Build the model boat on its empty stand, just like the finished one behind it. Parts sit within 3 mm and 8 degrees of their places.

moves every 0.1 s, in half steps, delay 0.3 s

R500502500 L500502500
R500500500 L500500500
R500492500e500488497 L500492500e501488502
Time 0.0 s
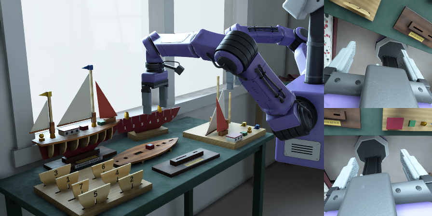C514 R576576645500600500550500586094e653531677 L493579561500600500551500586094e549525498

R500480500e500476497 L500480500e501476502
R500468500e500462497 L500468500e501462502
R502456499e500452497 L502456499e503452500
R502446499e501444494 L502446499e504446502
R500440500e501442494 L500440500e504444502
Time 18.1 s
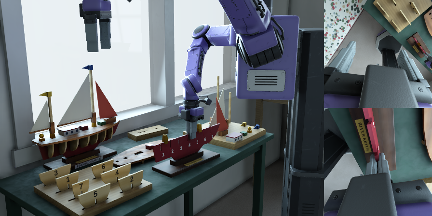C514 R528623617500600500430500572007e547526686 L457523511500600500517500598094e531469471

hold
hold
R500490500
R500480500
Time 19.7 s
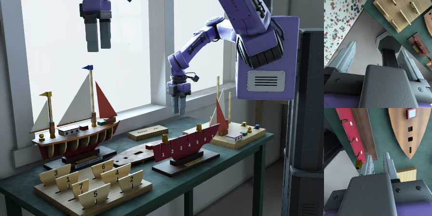C514 R514599633500600500430500572024e562516694 L457522511500600500517500598094e531469471

R418458606
R417466610e493494498
R416472613e482498494
R419476608
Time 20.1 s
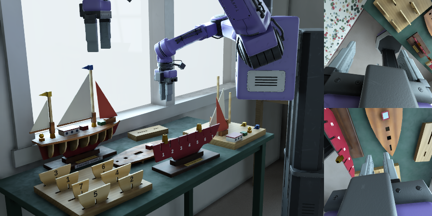C514 R503590647500600500430500572024e568513695 L457523511500600500517500598094e531469471

R431482592
R446486572
R468494543
hold
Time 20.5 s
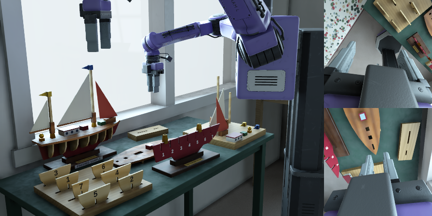C514 R487583668500600499430501572024e565513694 L457523511500600500517500598094e531469471

hold
hold
hold
hold
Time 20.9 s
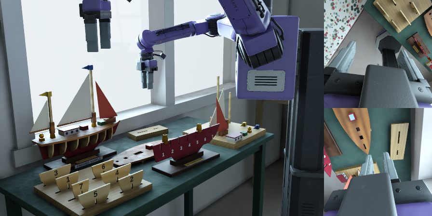C514 R481582675500600500430500572024e562512693 L457523511500600500517500598094e531469471

B500500497
B500500487
B500500472
R503502503 L501502504 B500500456
B500500444
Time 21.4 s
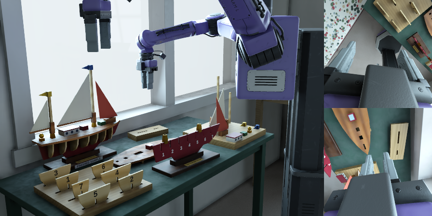C514 R482582675500600500430500572024e562512693 L457523512500600500518500598094e530469471

R504504507 L501500508 B500500434
B499500427
L501502502 B499500423
B500500423
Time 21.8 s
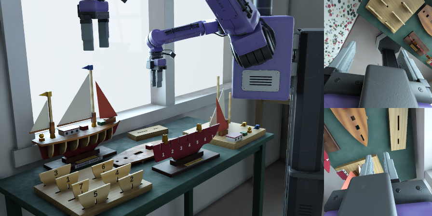C514 R495582687500600500439500579024e577512696 L452523527500600500528500596094e521469479

B500500426
B500500431
B500500440
L500502497 B500500452
